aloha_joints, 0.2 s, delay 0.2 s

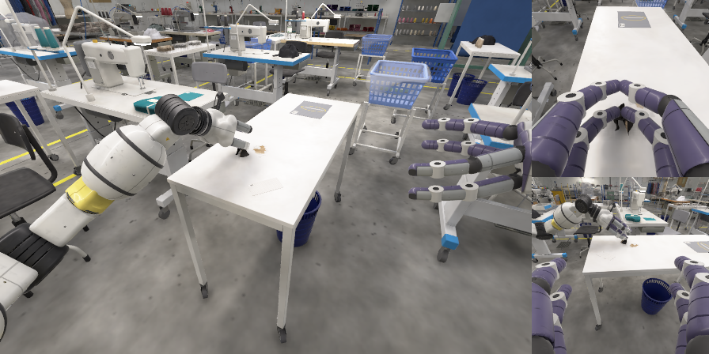R joints 35 55 -5 117 105 -64 63, 695 -317 974, 44 85 -30, 89 -45 4, 202, tips 29 -117 235, 29 116 235, -29 116 235, -29 -116 235. L joints 62 29 -43 92 -137 66 -70, 1016 196 836, 76 -34 -55, -40 -92 1, 0, tips 29 8 235, 29 -10 236, -29 -11 236, -29 14 235. Torso joints 387. Camera 172 9 1265, 80 8 -59, 10 -99 0
[1.091, 0.507, -0.744, 1.613, -2.392, 1.157, -1.215, 0.00, 0.029, 0.008, 0.235, 0.029, -0.010, 0.236, -0.029, -0.011, 0.236, -0.029, 0.014, 0.235, 0.616, 0.954, -0.088, 2.038, 1.833, -1.124, 1.100, 1.00, 0.029, -0.117, 0.235, 0.029, 0.116, 0.235, -0.029, 0.116, 0.235, -0.029, -0.116, 0.235, 0.387]

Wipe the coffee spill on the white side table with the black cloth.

[1.115, 0.417, -0.781, 1.437, -2.444, 1.039, -1.252, 0.00, 0.029, -0.022, 0.219, 0.029, 0.035, 0.210, -0.029, 0.032, 0.211, -0.029, -0.030, 0.212, 0.611, 0.954, -0.084, 2.039, 1.834, -1.121, 1.098, 1.00, 0.029, -0.117, 0.235, 0.029, 0.116, 0.235, -0.029, 0.116, 0.235, -0.029, -0.116, 0.235, 0.387]
